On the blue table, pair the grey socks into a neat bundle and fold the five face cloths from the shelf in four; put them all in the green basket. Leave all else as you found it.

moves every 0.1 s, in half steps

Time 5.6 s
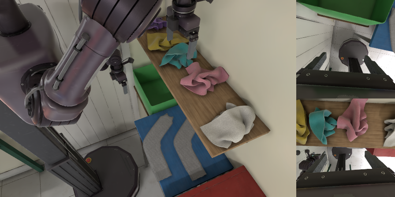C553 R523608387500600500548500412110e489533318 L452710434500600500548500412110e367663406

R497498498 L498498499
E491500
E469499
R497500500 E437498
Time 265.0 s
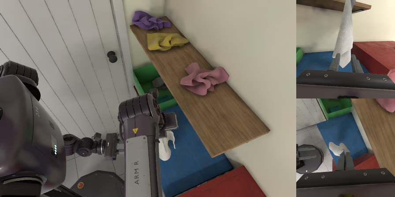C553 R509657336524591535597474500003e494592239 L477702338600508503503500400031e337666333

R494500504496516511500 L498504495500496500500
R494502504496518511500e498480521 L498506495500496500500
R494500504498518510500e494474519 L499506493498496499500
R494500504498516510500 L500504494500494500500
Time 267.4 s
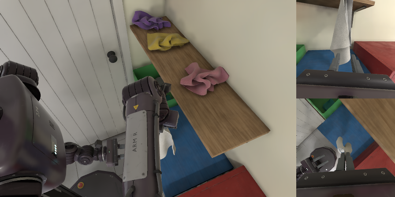C553 R508658338515596523595492471003e492583249 L478705335599509511512500401031e339667332

hold
hold
hold
hold
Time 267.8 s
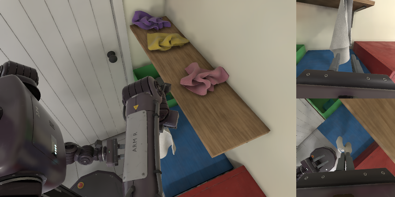C553 R508658338515596523595492471003e492583249 L478705335599509511512500401031e339667332

hold
hold
hold
hold
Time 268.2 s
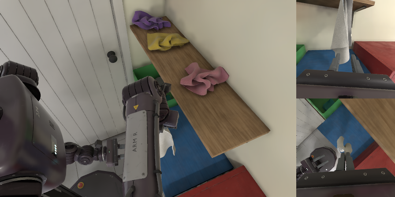C553 R508658338515596523595492471003e492583249 L478705335599509511512500401031e339667332

hold
hold
hold
hold
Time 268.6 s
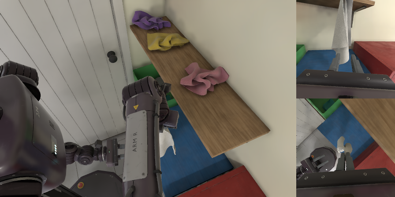C553 R508658338515596523595492471003e492583249 L478705335599509511512500401031e339667332

hold
hold
hold
hold
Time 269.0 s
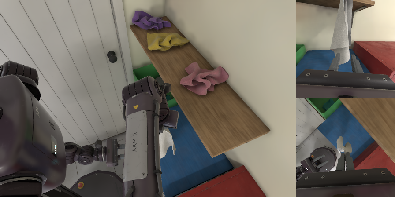C553 R508658338515596523595492471003e492583249 L478705335599509511512500401031e339667332

hold
hold
hold
hold
hold
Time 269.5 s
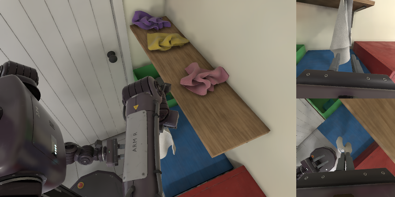C553 R508658338515596523595492471003e492583249 L478705335599509511512500401031e339667332

hold
hold
hold
hold
